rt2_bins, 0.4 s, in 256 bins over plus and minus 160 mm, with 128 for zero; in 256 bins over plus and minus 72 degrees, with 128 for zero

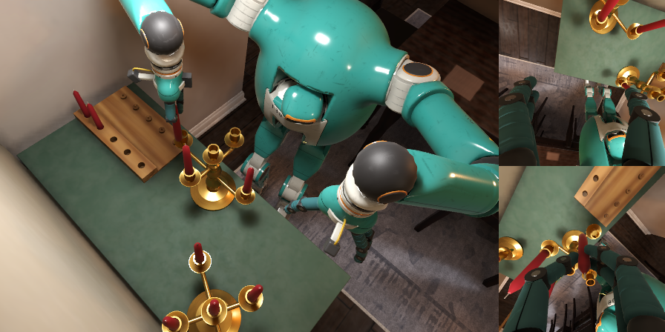R 395 -216 361, -1 -2 -100, -84 -54 2, 6, tips 0 -12 145, 12 11 146, -12 12 146. L 489 208 441, 0 0 -100, 0 -100 0, 126, tips 0 75 145, 12 -74 147, -12 -74 147. Base. Camera 746 138 1014, -44 -17 -88, -52 85 10

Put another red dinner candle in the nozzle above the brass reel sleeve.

0 120 190 157 127 128 149 255 128 128 128 128 128 128 128 128 128 128 128 128 128 128 128 0 128 128 128 128 128 128 128 128 128 128 128 128
